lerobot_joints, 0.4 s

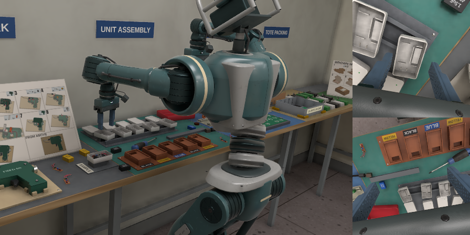R joints 115 42 -86 122 -63 97 -97, 328 -127 317, 0 0 -100, 0 100 0, 110. L joints 91 24 -109 70 -83 73 -119, 559 148 79, 0 0 -100, -27 96 0, 59. Torso joints 380. Base. Camera -705 987 618, 67 -67 -30, -68 -73 9
{"right_j1.pos": 114.7, "right_j2.pos": 41.5, "right_j3.pos": -86.1, "right_j4.pos": 121.8, "right_j5.pos": -63.3, "right_j6.pos": 97.0, "right_j7.pos": -97.4, "right_grip.pos": 100, "left_j1.pos": 90.9, "left_j2.pos": 23.7, "left_j3.pos": -108.9, "left_j4.pos": 69.9, "left_j5.pos": -82.7, "left_j6.pos": 73.1, "left_j7.pos": -119.3, "left_grip.pos": 54, "t1.pos": 379.9, "forward.pos": 0.0, "left.pos": 0.0, "turn_left.pos": 0.0}

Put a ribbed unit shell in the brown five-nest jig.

{"right_j1.pos": 114.7, "right_j2.pos": 41.5, "right_j3.pos": -86.1, "right_j4.pos": 121.7, "right_j5.pos": -63.3, "right_j6.pos": 97.0, "right_j7.pos": -97.4, "right_grip.pos": 100, "left_j1.pos": 90.5, "left_j2.pos": 23.5, "left_j3.pos": -108.9, "left_j4.pos": 69.1, "left_j5.pos": -82.9, "left_j6.pos": 72.7, "left_j7.pos": -119.7, "left_grip.pos": 54, "t1.pos": 379.8, "forward.pos": 0.0, "left.pos": 0.0, "turn_left.pos": 0.0}
